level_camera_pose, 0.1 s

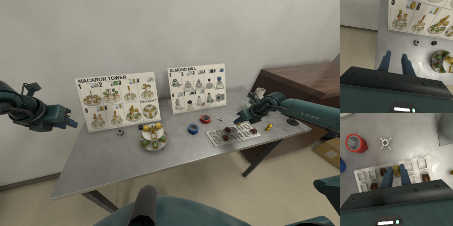R 378 433 454, -10 90 41, 97 -1 26, 20. L -387 310 304, -7 88 46, 99 -1 17, 30. Base. Camera 504, 0 63 77, 100 0 0
R595608363490590541597499526020 L403577326493588546599499517030 B500500500

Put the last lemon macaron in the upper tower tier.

R581606360489590541597499526019
